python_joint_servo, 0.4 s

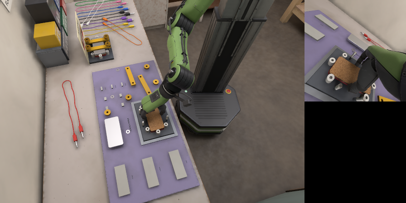R joints 10 34 88 -86 73, 474 -476 43, 1 2 -100, 27 -96 -2, 38, tips 14 9 124, 15 79 125, 7 45 62, -11 43 56. Torso joints 804. Base. Camera 811 -482 728, -51 0 -86, 0 100 1
arm.servo_j([0.166, 0.598, 1.537, -1.505, 1.266])
arm.gripper.move(0.038)
arm.move_thumb(0.014, 0.009, 0.124)
arm.move_index(0.015, 0.079, 0.125)
arm.move_middle(0.007, 0.045, 0.062)
arm.move_ring(-0.011, 0.043, 0.056)
torso.move(0.804)
base.move(0.000, 0.000, 0.000)

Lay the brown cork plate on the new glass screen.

arm.servo_j([0.167, 0.596, 1.536, -1.506, 1.265])
arm.gripper.move(0.041)
arm.move_thumb(0.014, 0.006, 0.124)
arm.move_index(0.015, 0.082, 0.126)
arm.move_middle(0.007, 0.044, 0.063)
arm.move_ring(-0.011, 0.044, 0.056)
base.move(0.000, 0.000, 0.001)
